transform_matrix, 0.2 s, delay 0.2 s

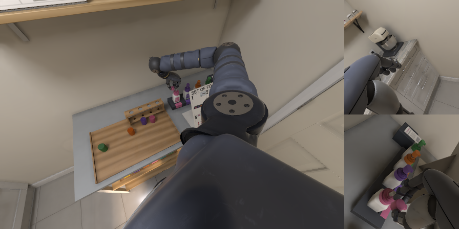R 430 -530 190, 0 1 -100, -41 -91 -1, 14, tips 15 30 124, 24 59 126, 6 59 125, -10 43 56, -22 42 51. L 429 419 391, 32 11 -94, -88 -32 -34, 96, tips 15 12 123, 21 -106 124, 4 -106 125, -13 -107 122, -28 -104 102. Base. Head -54 55. Camera 93 -58 706, 34 -46 -82, -81 -59 0
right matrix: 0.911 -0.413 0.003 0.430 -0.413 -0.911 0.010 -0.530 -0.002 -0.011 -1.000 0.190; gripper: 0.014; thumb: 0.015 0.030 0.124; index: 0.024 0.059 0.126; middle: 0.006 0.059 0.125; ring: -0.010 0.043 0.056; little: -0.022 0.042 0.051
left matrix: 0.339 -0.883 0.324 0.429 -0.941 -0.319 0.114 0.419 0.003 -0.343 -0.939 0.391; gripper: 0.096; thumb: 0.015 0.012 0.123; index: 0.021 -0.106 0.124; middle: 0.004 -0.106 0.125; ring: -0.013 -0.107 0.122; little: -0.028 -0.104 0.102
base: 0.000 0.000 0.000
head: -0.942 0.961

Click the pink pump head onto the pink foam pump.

right matrix: 0.820 -0.573 -0.001 0.419 -0.573 -0.820 0.009 -0.561 -0.006 -0.007 -1.000 0.179; gripper: 0.000; thumb: 0.016 0.039 0.122; index: 0.023 0.052 0.124; middle: 0.006 0.055 0.123; ring: -0.010 0.043 0.055; little: -0.021 0.041 0.052
left matrix: 0.339 -0.883 0.324 0.429 -0.941 -0.319 0.114 0.420 0.002 -0.343 -0.939 0.391
head: -0.941 0.961
